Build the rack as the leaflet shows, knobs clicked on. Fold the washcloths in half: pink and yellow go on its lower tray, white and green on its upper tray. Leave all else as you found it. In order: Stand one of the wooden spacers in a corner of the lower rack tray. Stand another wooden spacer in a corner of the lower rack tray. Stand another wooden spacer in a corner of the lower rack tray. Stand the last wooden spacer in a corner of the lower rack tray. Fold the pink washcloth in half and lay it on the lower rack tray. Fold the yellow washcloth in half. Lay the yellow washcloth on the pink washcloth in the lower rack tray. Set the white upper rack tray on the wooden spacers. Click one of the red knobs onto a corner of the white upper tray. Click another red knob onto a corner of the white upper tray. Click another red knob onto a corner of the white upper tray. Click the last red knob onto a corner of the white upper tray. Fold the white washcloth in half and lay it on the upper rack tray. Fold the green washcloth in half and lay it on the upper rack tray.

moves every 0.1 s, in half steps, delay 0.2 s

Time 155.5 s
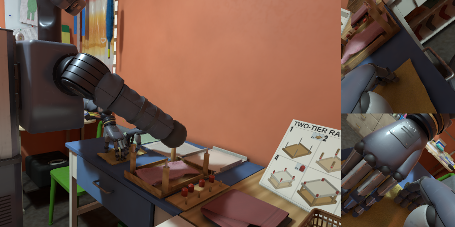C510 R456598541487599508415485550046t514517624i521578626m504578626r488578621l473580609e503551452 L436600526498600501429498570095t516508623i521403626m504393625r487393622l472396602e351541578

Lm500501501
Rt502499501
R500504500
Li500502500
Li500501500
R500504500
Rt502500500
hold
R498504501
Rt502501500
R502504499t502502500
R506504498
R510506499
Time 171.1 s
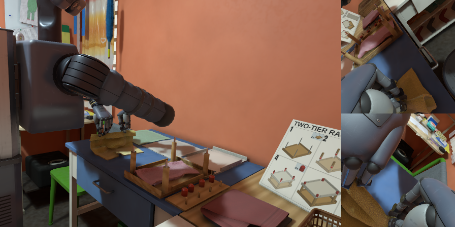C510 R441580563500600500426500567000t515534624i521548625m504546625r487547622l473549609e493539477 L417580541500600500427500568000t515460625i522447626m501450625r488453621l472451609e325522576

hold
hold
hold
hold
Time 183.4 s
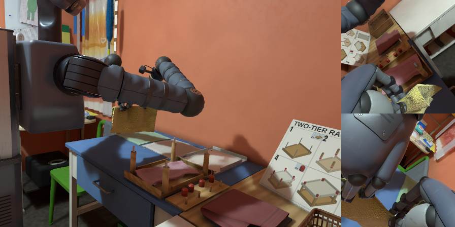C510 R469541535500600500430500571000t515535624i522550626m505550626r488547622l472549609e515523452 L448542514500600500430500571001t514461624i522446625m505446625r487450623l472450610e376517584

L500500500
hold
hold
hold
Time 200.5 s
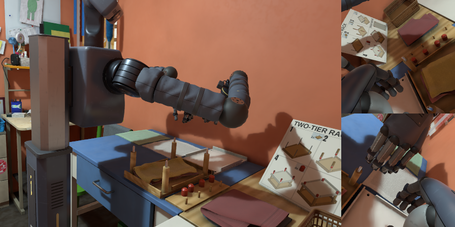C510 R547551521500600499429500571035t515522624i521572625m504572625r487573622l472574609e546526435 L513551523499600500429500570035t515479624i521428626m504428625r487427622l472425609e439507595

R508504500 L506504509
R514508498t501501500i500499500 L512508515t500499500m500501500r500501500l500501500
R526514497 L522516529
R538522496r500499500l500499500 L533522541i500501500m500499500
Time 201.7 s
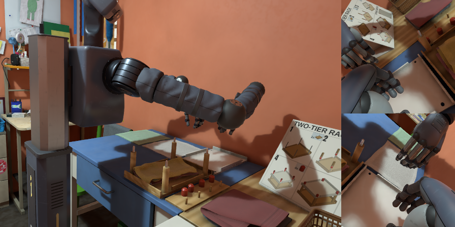C510 R566562519500600500429500571028t515526624i521569625m504570625r487571622l472573609e546528439 L529562543500600500430500571029t515474624i521431625m504430625r487430622l472428609e441516593

R522554498t500499500m500499500 L524552527i500500501
R513556501 L518558520
R510556499 L518560520
R508556498 L517560518i500500499
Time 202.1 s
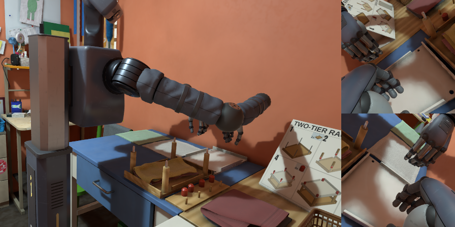C510 R573574518500600500429500571030t515524624i521569625m504569625r487570622l472572609e546531442 L535573550500600500430500571030t515476624i521430626m504431625r487430622l472428609e443521590

R508556500 L514556515i500500499
R506554500 L509552512
R502544499 L506542507
R500534500 L503532503
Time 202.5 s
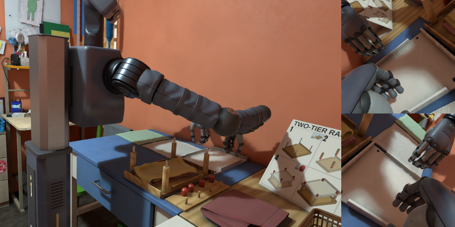C510 R575585518500600500429500571030t515524624i521569625m504569625r487570622l472572609e544536444 L538585553500600500430500571030t515476624i521431625m504431625r487430622l472428609e446529585

R500522500 L500522500
R500512500 L498514499
R500506500 Le501494504
R498502501e503496497
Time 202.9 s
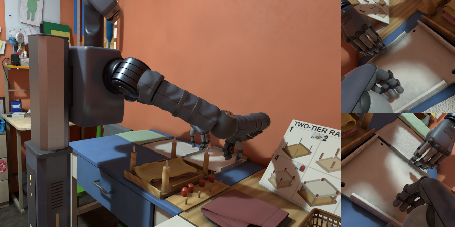C510 R575593518500600500429500571030t515524624i521569625m504569625r487570622l472572609e543538446 L539593554500600500430500571030t515476624i521430625m504431625r487430622l472428609e447533582

hold
hold
R500502500i500499500l500499500 L500502500t500501500i500499500
R500506500t500502500i500498500m500498500r500498500l500497500 L500506500t500495500i500502500m500501500r500502500l500502500
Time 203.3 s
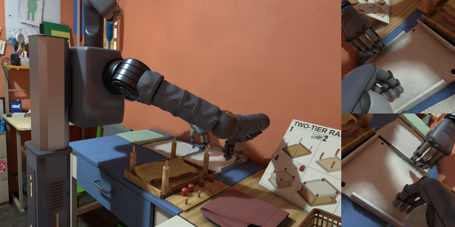C510 R575594518500600500429500571030t515524624i521569625m504569625r487570622l472572609e543538446 L539594554500600500430500571030t515476624i521430625m504431625r487430622l472428609e447532583

R500512500t500505499i500497499 L500514500t500498500m500502500
R500518500t500503500i500497500m500497500r500497500l500497500 L500518500t501493499i500503500r500503500l500503500
R498518501t500505499i500497499m500499499 L500518500t502483496i500509498m500505499
R498514501t501511497i500494499m500497499 L500516500t500499500i500501500m500501500
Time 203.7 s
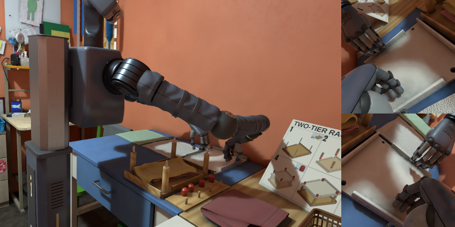C510 R575596518500600499429500571025t515527624i521567625m504567625r487568622l472570609e543539446 L539596554500600500430500571026t515473624i521432625m504432625r487432622l472430609e447533582

R500510500t500501500i500499500m500499500 L500510500t500495499i500503499m500502499
R500506500t500504499i500498500m500498500 L500506500t500492497i500505499m500503499r500505500l500506500
Rt499496502i500502501m500501501 Lt499505502i500499501m500500501r500501500l500501500
Rt500495502i500502501 Lt499509502
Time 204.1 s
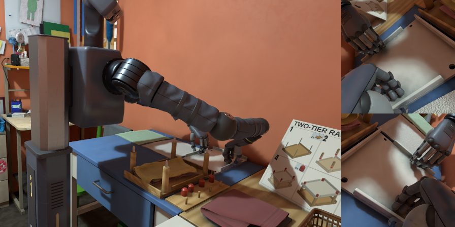C510 R575598518500600500429500571016t516533623i521563625m504565625r487566622l472568610e543540447 L539599554500600500430500571014t516465623i521436624m504435624r487434622l472432609e447535581

Rt500498502i500498501m500497501r500495500l501495500 Li500499501m500502501r500505500l501505500
Rt500503500i500495500m500495500r500494500l501494500 Lt500503501i500504500m500505500l501506500
Rt500506500i500494500m500494500r500494500l500494500 Lm500505500r500506500
Rt500506500i500494500m500494500r500494500l500494500 Li500504500m500505500r500506499l500506500
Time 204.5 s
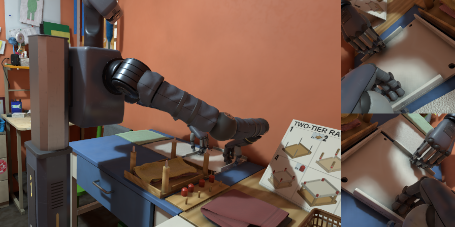C510 R575599518500600500429500571020t515529625i521564626m504565626r487565622l472567610e543540447 L539599554500600500430500571020t515471624i521436625m504436625r487436622l472434609e447535581

Ri500494500m500495500r500494500l500494500 Li500504500m500505500r500506500
Rt500505500i500494500m500494500r500494500l500494500 Li500504500m500505500r500506500l500505500
Rt500505500i500495500m500494500r500494500l500494500 Li500505500m500505500r500501500l500505500
Rt500502499i500497499m500499499r500498499l500495500 Li500505500m500505500
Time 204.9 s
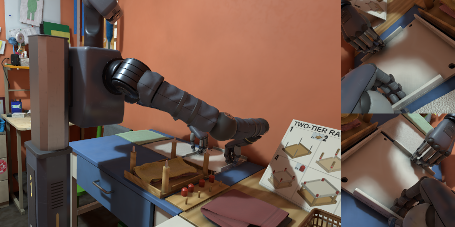C510 R575599518500600500429500571006t515536625i521557626m504557626r487557622l472559610e543540447 L539599554500600500430500571014t515471625i521441625m504442625r487444622l472443609e447535581

Rt501516494i499490496m501496497r501496498l500495500 Li500505500m500501500
Rt504531485i498483492m501492495r501494497 Lt500493499i500502499m500502499r501502499l500502500
Rt506540477i498477488m501488494 Lt502480494i499508496m501505497r501503499
Rt505538478i499477488r501493497 Lt504468487i499515492m501509495r501504498
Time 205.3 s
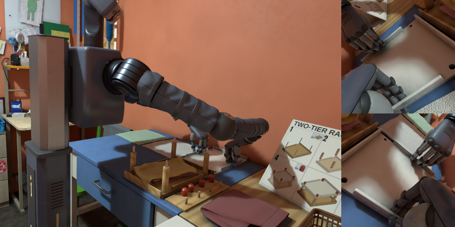C510 R575599518500600500429500571001t515538624i521554626m504555625r487555622l472552610e543540447 L539599554500600500430500571010t515471625i521446626m504446626r487445622l472447610e447535580

Rt506538478i500476488 Lt505465481i498520490m501512494r501505498
Lm501512494
Lt504466482i496521490m501513494l500502500
Lm500513493r500505498
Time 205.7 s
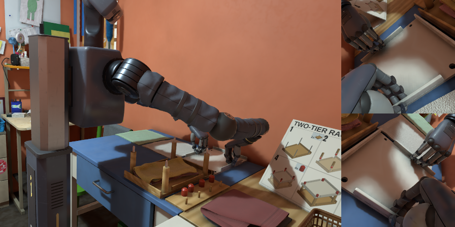C510 R575599518500600500429500571000t516540624i522554626m504555625r487555622l472550610e543540447 L539599554500600500430500571000t516462623i523447625m504447625r488446621l472449610e447535580

hold
L498500501i497521489m498513493
hold
hold
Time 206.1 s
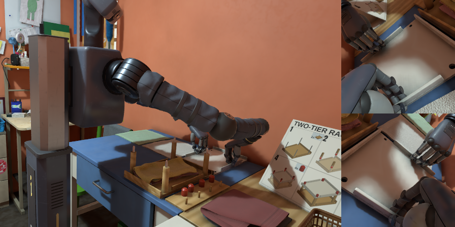C510 R575599518500600500429500571000t516540624i522554626m504555625r487555622l472550610e543540447 L539599554500600500430500571000t516462623i521447625m505447626r487447621l472451610e447535580

R500496500 L498496501r501506497
R500492500 L498492501
R499484498 L498484501
R499476498 L498476501
R499468498 L498468501
R499460498 L498462501
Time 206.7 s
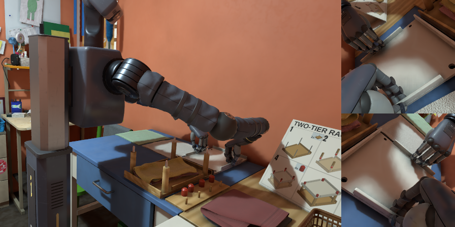C510 R575597518500600500429500570000t516540624i522554626m504555625r487555622l472550610e543540446 L539597554500600500430500571000t516462623i521447625m506447626r487447621l472451610e447534581

R499454498 L498456501
R499452498 L498452501
R499452498 L498450501
R498450499 L498450501
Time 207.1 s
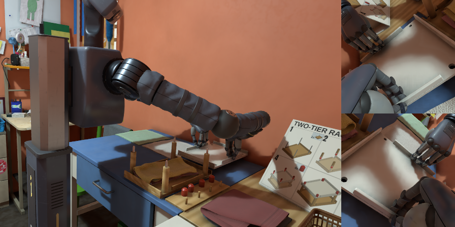C510 R575589518500600500429500570000t516540624i522554626m504555625r487555622l472550610e544537445 L539589554500600500430500571000t516462623i521447625m506447626r487447621l472451610e446531584

R499450498 L498452501e499466513
R499450498 L498452501e499468511
R499450498 L496452499
R497452495 L496452499
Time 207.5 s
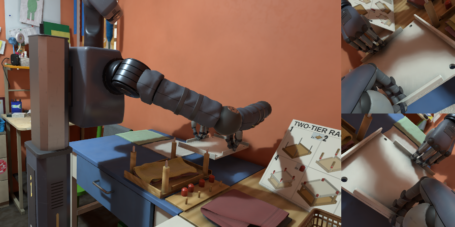C510 R574580518500600500429500570000t516540624i522554626m504555625r487555622l472550610e545534443 L539580554500600500430500571000t516462623i521448625m506447626r487447621l472451610e446525586

R492454492 L492454494
R489454488 L487454489
R483456482e503480472 L481458484
R480460478 L479462483
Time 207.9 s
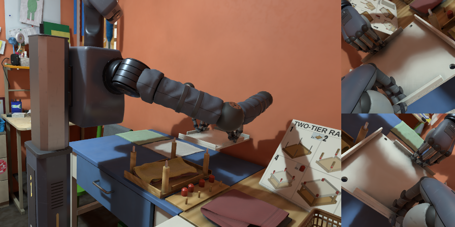C510 R573569517500600500429500571000t516540624i522554626m504555625r487555622l472550610e546530441 L538569553500600500430500571000t516462623i521448625m506447626r487447621l472451610e445520588

R480466480 L478468481
R483472482 L481472484
R488480487 L487480489e494482508
R492488492 L490488494
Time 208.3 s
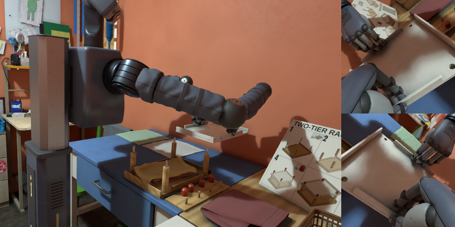C510 R570560513500600500429500571000t516540624i522554626m504555625r487555622l472550610e546527436 L534561549501600500430500571000t516462623i521447625m506447626r487447621l472451610e443516591

hold
R499498498 L498498501
hold
hold
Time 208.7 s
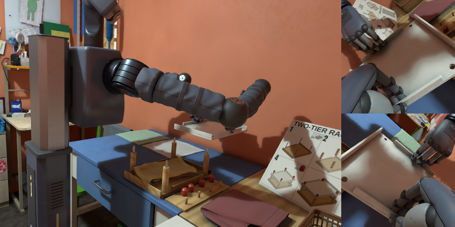C510 R568558511500600500429500571000t516540624i522554626m504555625r487555622l472550610e546526433 L532558547500600500430500571000t516462623i521448625m506447626r487447621l472451610e442514592

B497500500
Rt504537479r501492496 B489500500
B476500500
Lt505467482m499514492 B464500500
B454500500
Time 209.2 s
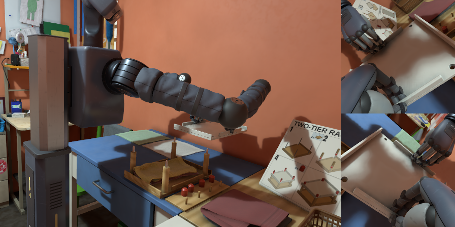C510 R567558510500600500429500571000t516540624i522554626m504555625r487554622l472550610e544526432 L531558546500600500430500571000t516462623i521448625m506447626r487447621l472451610e441514591

B446500501
Lm497516491 B441500501
B438500501
B438500501
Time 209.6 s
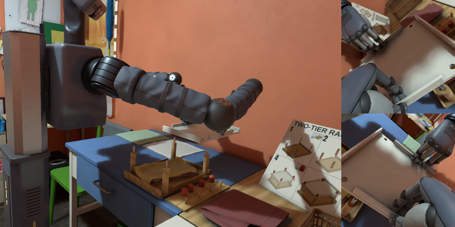C510 R552558496500600500429500570000t516540624i522554626m504555625r487554622l472550610e531526418 L517558532500600500430500571000t516462623i521448625m509447625r487447621l472451610e427514577

Lt506466482m501512494 B440500501
B445500500
B453500500
B463500500
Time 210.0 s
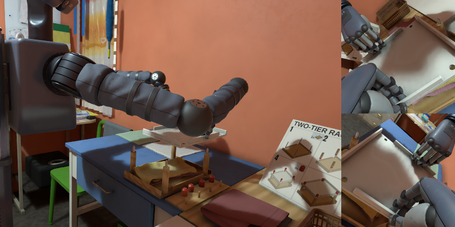C510 R533557478500600500429500570000t516540624i522554626m504555625r487554622l472550610e511526400 L497557513500600500430500571000t515462623i521448625m503447625r487447621l472451610e407514558

B474500500
B486500500
hold
hold
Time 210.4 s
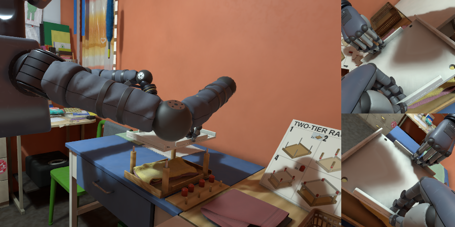C510 R520557465500600500429500570000t516540624i522554626m504555625r487554622l472550610e499526388 L484557501501600500430500571000t515462623i521448625m504447626r487447621l472451610e395514546

hold
hold
hold
hold
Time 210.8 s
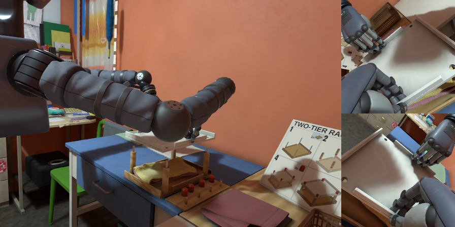C510 R520558465500600500429500570000t516540624i522554626m504555625r487554622l472550610e499526387 L484558501500600500430500571000t515462623i521448625m504447626r487447621l472451610e394514546

hold
hold
R500502500500500500500 L500502500500500500500
R499506498 L499506498
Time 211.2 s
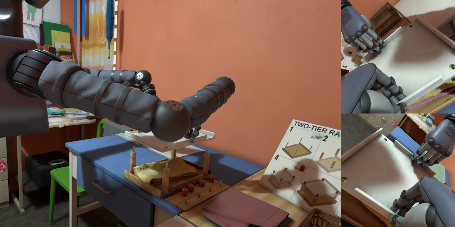C510 R520558465500600500429500570000t516540624i522554626m504555625r487554622l472550610e499526387 L484558501500600500430500571000t515462623i521448625m504447626r487447621l472451610e394514546

R501514496 L501514496
R503522497 L503522497
R503524497 L501524498
R499522498 L499524498
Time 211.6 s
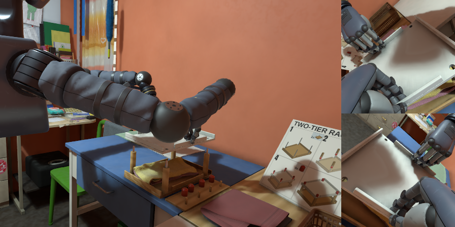C510 R520559465500600500429500570000t516539624i522554626m504554625r487554622l472550610e498527387 L484559501500600500430500571000t515462623i521448625m504447626r487447621l472451610e395515545

R500516500 L500518500
R500512500 L498512501
L498506501
hold
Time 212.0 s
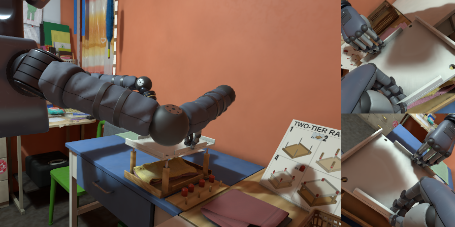C510 R521564465500600500429500570000t516539624i522554626m504554625r487554622l472550610e498528386 L485564500500600500430500571000t515462623i521448625m504447626r487447621l472451610e395518545

Ri497475487
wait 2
R498502501 L498502501
R500506500 L500506500
R499508498 L500508500
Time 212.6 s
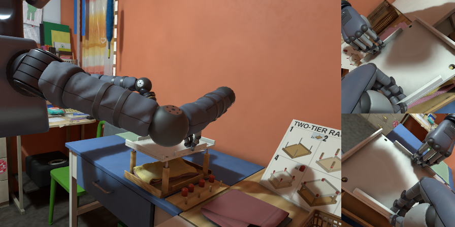C510 R521565465500600500429500570000t516539624i521554626m504554625r487554622l472550610e498529386 L485565500500600500430500571000t515462623i521448625m504447626r487447621l472451610e395518544

R499508498 L500508500
R498508501 L498508501
R498508501 L498508501
R500508500 L498508501
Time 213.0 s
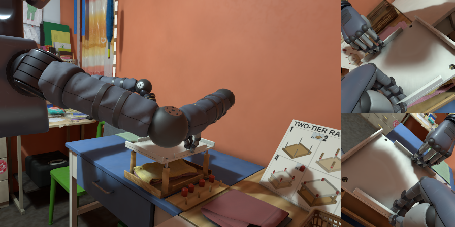C510 R521567464500600500428500570000t516539624i521554626m504554625r487554622l472550610e497529386 L485567500500600500430500571000t515462623i521448625m504447626r487447621l472451610e395519544

R500506500 L500508500
R499506498 L500508500t505467483i498522489m501513493
R499508498 L498508499
R500508500 L498506499
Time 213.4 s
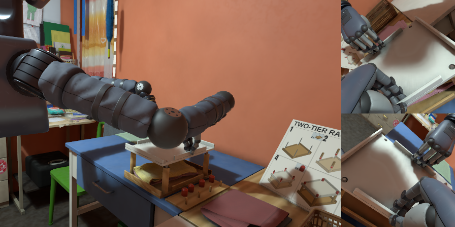C510 R521569465500600500429500570000t516539624i521554626m504554625r487554622l472550610e497530386 L485569500500600500430500571000t515462623i521448625m504447626r487447621l472451610e395521544

R500506500 L498506501m503511494
R500506500 L499508502
R500508500 L500508500
R500508500 L500508500m501513492r501505498
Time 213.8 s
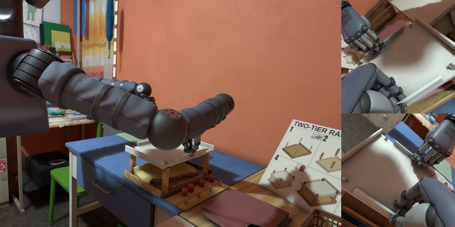C510 R521571465500600500428500570000t516539624i521554626m504554625r487554622l472550610e497531386 L485571500500600500430500571000t515463623i521448625m502448625r487447621l472451610e395522544

R500508500 L498508501
R500508500 L498508501
R500510500 L498510501
R500510500
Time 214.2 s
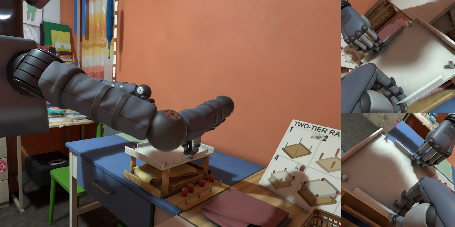C510 R521573465500600500428500570000t516539624i521554626m504554625r487554622l472550610e497531386 L485573500500600500430500571000t516463623i521448625m504448625r488447621l472451610e394523544

R500500500 L500500500
hold
L500502500
hold
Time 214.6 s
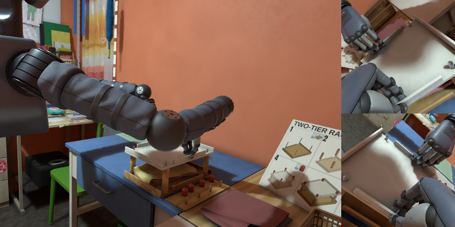C510 R521573465500600500429500570000t516539624i521554626m504554625r487554622l472550610e497531386 L485573500500600500430500571000t516463623i521448625m504448625r488447621l472451610e395523544

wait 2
Rt502524489i499485493m500493497r501496498 Lt503478491i499513494m500508496r501503499
Rt500504499i500497499m500499500r500499500 L498502501t500496499i500502499m500501499r500501500
Rt500499500i500501500m500501500r500501500l500501500 Lt500501500i500499500m500499500r500499500l500499500
Rt500498500i499503500m500503500r500503500l500503500 Lt500502500i500498500m500498500r500497500l500497500
Rt500497500i499504500m500504500r500504500l500504500 Lt500503500i500497500m500497500r500496500l500496500
Rt500495500i500507500m500506500r500507500l500507500 Lt500506500i500492500m500492500r500492500l500493500
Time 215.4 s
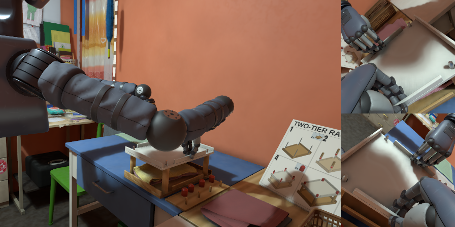C510 R520573465500600500429500570003t516537625i522555626m504555626r487555622l472551610e497531386 L485573500500600500430500571002t515464624i522447625m504446625r488447622l472451610e394523544

Rt500489500i500512500m500511500r500509500l500515500 Lt500511501i499484500m501488500r500491500l500481500
Rr500510500l500512500 Lt500508501i500483500m500486500r500490500l500484500
Li499486499m500492500r500493500
Ri500501500l501506499 Lt500501500i499492499m500497500l501496499
